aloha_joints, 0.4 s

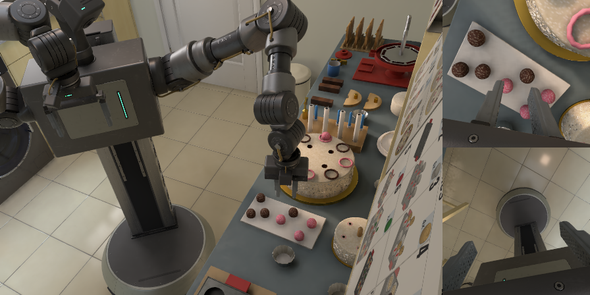R joints 155 5 -100 110 -54 58 -150, 317 0 1201, 0 0 -100, 0 -100 0, 110. L joints -39 132 18 108 -53 21 113, 460 476 940, -1 0 -100, 39 92 0, 33. Torso joints 673. Base. Camera 1135 226 1758, -74 10 -66, 22 97 -10
[-0.682, 2.301, 0.311, 1.892, -0.927, 0.369, 1.976, 0.30, 2.703, 0.080, -1.754, 1.925, -0.935, 1.005, -2.624, 1.00, 0.673, 0.000, 0.000, 0.000]

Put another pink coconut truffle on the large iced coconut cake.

[-0.840, 2.354, 0.368, 1.855, -0.838, 0.305, 2.006, 0.30, 2.703, 0.082, -1.752, 1.927, -0.935, 1.005, -2.622, 1.00, 0.673, 0.000, 0.000, 0.000]
